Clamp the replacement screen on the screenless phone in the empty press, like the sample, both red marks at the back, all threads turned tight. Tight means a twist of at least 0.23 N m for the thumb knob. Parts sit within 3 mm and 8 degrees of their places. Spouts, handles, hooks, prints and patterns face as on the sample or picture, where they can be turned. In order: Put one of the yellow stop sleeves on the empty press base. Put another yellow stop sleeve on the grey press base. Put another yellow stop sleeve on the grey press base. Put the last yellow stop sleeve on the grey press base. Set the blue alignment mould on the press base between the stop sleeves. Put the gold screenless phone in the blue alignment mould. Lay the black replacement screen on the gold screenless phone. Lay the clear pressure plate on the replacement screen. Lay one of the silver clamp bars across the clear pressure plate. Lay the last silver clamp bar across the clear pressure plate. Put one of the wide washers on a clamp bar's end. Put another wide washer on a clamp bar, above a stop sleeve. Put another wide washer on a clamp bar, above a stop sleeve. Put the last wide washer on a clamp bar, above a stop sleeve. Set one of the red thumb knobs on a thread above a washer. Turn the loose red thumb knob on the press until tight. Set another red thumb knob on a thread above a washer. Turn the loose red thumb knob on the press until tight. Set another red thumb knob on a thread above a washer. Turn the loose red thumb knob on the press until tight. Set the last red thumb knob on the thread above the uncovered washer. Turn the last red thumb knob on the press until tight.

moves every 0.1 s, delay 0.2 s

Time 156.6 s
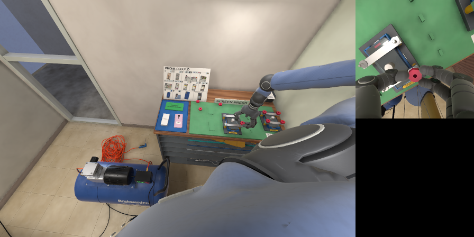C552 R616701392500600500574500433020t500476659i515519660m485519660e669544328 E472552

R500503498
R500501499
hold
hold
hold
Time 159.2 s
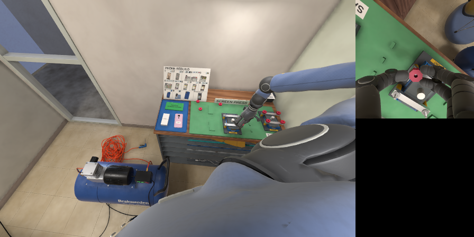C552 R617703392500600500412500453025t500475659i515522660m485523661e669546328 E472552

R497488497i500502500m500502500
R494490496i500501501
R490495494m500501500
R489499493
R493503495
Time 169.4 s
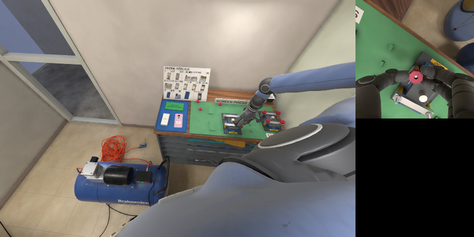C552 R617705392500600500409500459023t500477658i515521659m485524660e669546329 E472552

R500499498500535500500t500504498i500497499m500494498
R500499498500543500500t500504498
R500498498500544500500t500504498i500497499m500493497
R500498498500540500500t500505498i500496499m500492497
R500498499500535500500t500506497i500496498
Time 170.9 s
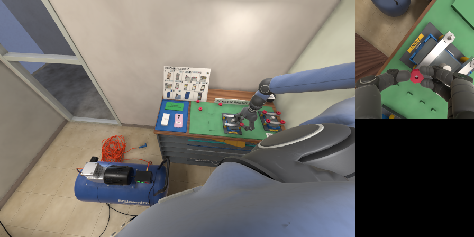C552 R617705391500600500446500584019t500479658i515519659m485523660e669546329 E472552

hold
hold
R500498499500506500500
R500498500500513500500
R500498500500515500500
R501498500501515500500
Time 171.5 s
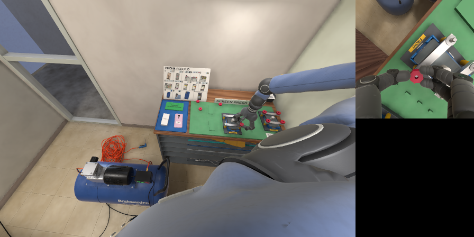C552 R617705391500600500448500585019t500479658i515518659m485522660e669546329 E472552

R501498500501510500500
R501498500500504500500
hold
hold
R500498499500500500500
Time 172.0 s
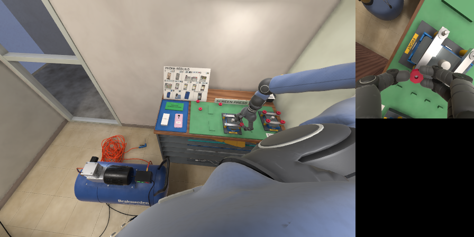C552 R616705391500600500462500593019t500479658i515518659m485523660e669546329 E472552

hold
hold
hold
R500498499500500500500
hold
hold
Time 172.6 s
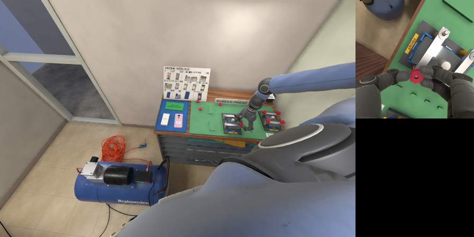C552 R616705391500600500461500592019t500479658i515518659m485523660e669546329 E472552

hold
R500498499500499500500t500506497i500497499m500493497
R501498500501498500500t500502499i500499499m500498499
R501498500501497500500t500499500i500501500m500501500
R501498500500497500500t500498500i500502500m500502500
Rt500497500i500503500m500503500
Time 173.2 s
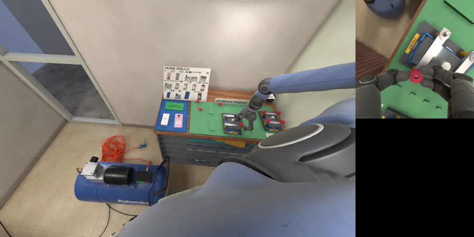C552 R616705391500600500458500591021t500478658i515519659m485524660e669546329 E472552

Rt500497500i500503500
Ri500503500m500502500
Ri500503500m500499500
R500497500t500497500i500507500m500501500
R500492500i500508501
R499487501500498501500i500508502
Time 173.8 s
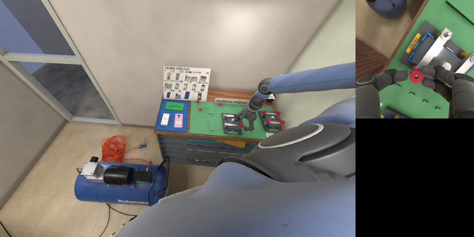C552 R617705391501600500457500590028t500474658i515523659m485526660e669546329 E472552

R492484505500491501500t500499501i500503501
R483484510500484500500t500499501i500499501
R473489516500477499500i500498500
R466494522500471500500
R460497527500466500500
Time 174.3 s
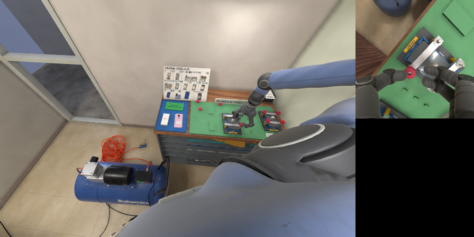C552 R610699396500600500439500579034t500471659i515528660m485527660e668548331 E472552

R457498530500463500500
R455499530500462499500
R455498530501461499500
R454498531501461500500
R454498531500461500500
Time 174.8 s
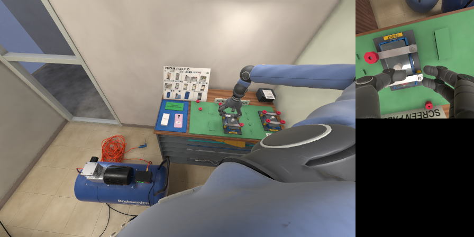C552 R588698412500600500402500522034t500471659i515528660m485527660e659571342 E472552

R454498531501461499500e465536532
R454499531501461499500
R455499531501461499500
R455501530500461500500
R457506529501461500500
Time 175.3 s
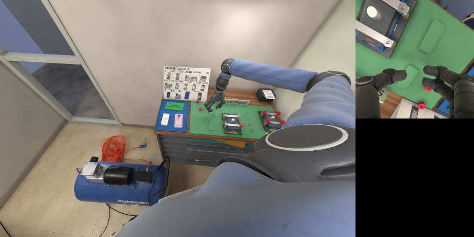C552 R564698429500600500413499452034t500471659i515528660m485527660e641590358 E472552

R460513527501463500500
R472520518501468499500e469509521
R485523509501476499500e482498514
R495514502501487500500e493495507
hold
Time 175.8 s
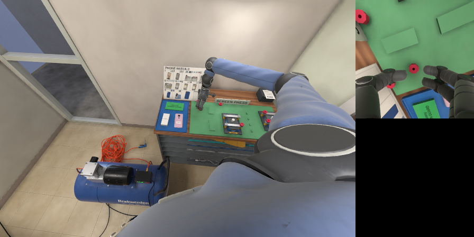C552 R547707441500600499457499410034t500471659i515528660m485527660e624596370 E472552

R501498498
R501498498501500500500
hold
R499499499
R500502500
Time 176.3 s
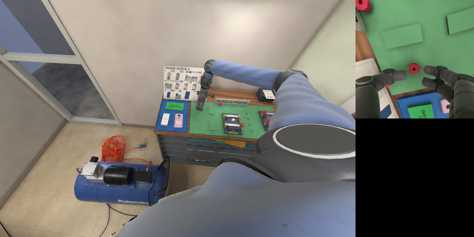C552 R547708441500600500461500408034t500471659i515528660m485527660e624595371 E472552

R502506501501501500500e498498502
R502509500e497495504
R500511499e496499503
R499512499
R500511498
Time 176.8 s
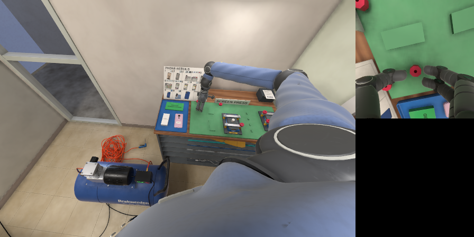C552 R548713442500600500460500408034t500471659i515528660m485527660e623594372 E472552

R500508498
R499504499
R499501499
hold
Rt500504500i500496500m500495500
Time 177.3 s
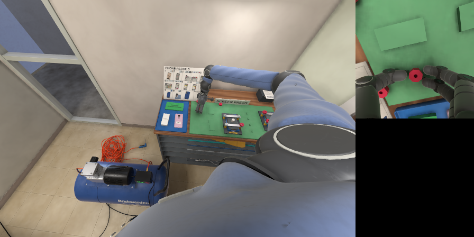C552 R548717442500600500460500408034t500471659i515528660m485527660e622596372 E472552

Rt500510500i500490500
Rt500504500i500495500m500495500
Rt500502500i500495500m500495500
Rt500496500i500500499m500495500
Rt500500499i500498499m500499499
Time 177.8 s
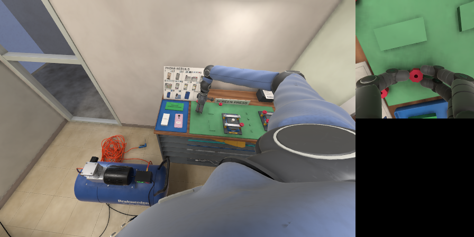C552 R548717442500600501460500408022t500477659i515521661m485522661e622596372 E472552

Rt500503497i500497498m500499498
Rt500503498i500498499m500501499
hold
Rm500499500
Rt500502499i500498499m500498499
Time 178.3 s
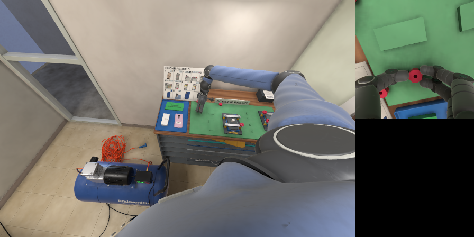C552 R548717442500600501460500408022t500476657i515520659m485522660e622596372 E472552

hold
Rt500503499i500496499m500497499
hold
hold
Rt500504499i500496499
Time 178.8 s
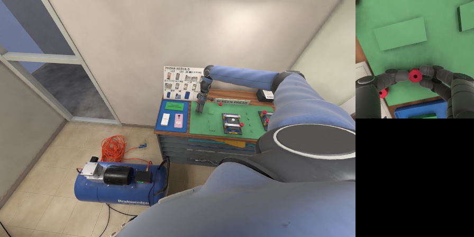C552 R548717442500600501460500408020t500477657i515519659m485521659e622596372 E472552

R500498498m500497499
hold
Rt500504499i500495498m500496499
hold
Rt500505499
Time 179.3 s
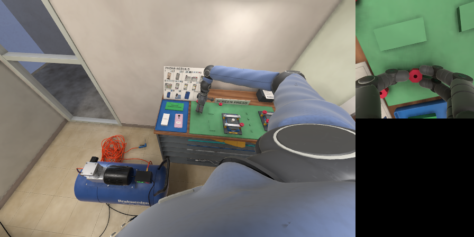C552 R548717442500600501460500408020t500477658i515519660m485520660e622596371 E472552

R500495499500499500500
R500491499500498500500i500495498
R500485498500494500500
R500478497500488500500t500506498
R503472495500482500500m500496499
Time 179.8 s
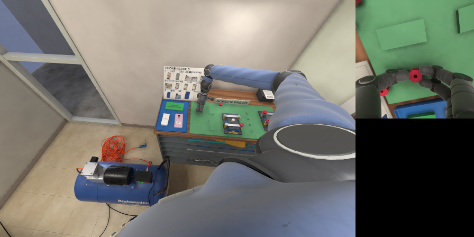C552 R548715442500600500464500407019t500477659i515519660m485520660e623595371 E472552

R506469491500478500500i500494498e510477501
R511469484500474500500e516473497
R519471476500470500500e524475489
R527480467499467500500e530480481
R532489461499463500500e534482475
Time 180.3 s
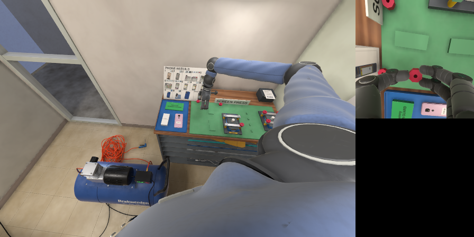C552 R553700435500600501507501400019t500478659i515519660m485520660e632583368 E472552

R535495457499461500500e535481472
R536497455500461500500
R535498456500460500500
R536499455499460500500
R536499456499460500500
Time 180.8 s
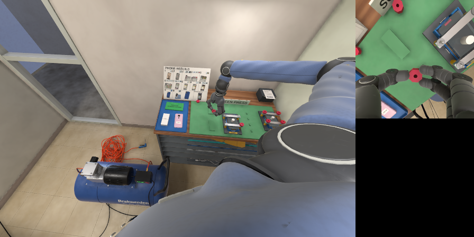C552 R571697414500600501571501429019t500478659i515519660m485520660e651571353 E472552

R536499456500460500500
R532501460500464500500
R526504467499470500500
R516504478499480500500
R507501490499491500500
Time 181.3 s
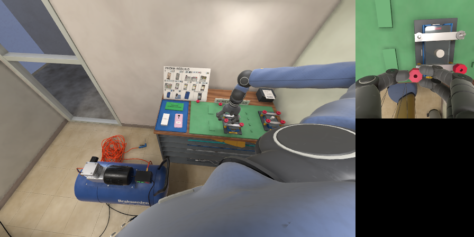C552 R589698393500600500599500490019t500478659i515519660m485520660e664560337 E472552

R501499497
hold
hold
R497500506
R495502513
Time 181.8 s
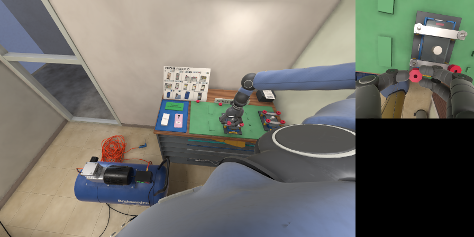C552 R591699391500600499600500498019t500478659i515519660m485520660e665559335 E472552

R496503511
R499502503501500500500
R499502499
R500502498
R500502498
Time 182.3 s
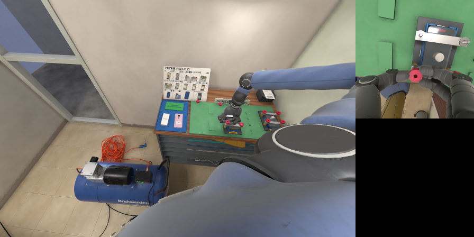C552 R589701395500600500600500498019t500478659i515519660m485520660e664561338 E472552

R500502498
R499501499
hold
hold
hold
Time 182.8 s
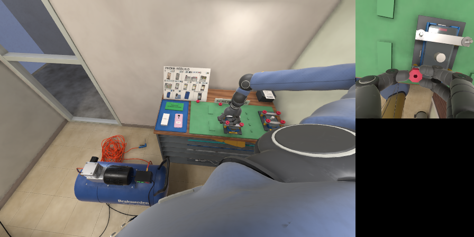C552 R589703395500600500600500498019t500478659i515519660m485520660e663562338 E472552

R500500498
R499502498t500505498i500494496
R499502499500504500500
R499500499500512500500
R499498499500527500500
R500498499500541500500
